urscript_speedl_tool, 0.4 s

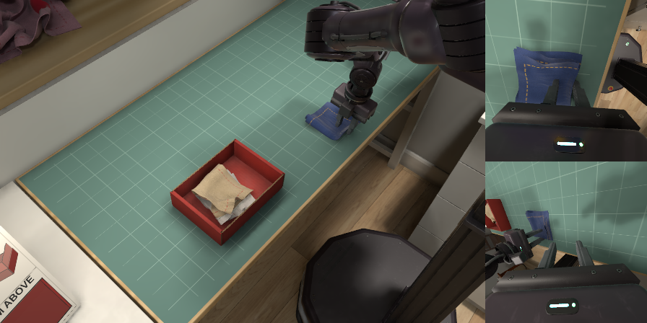R 424 857 1060, -36 84 -40, 56 53 63, 39. L 314 966 880, -4 100 4, 75 6 -66, 28. Base. Camera 979, 2 79 61, 100 -3 0

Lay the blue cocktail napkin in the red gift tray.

speedl(in_tool([0.000, 0.000, 0.000, 0.00, 0.00, 0.00]), a=5) # right
rq_move(166) # right
speedl(in_tool([0.000, -0.012, 0.000, 0.05, 0.00, 0.00]), a=5) # left
rq_move(218) # left
set_base([0.000, 0.000, 0.000])
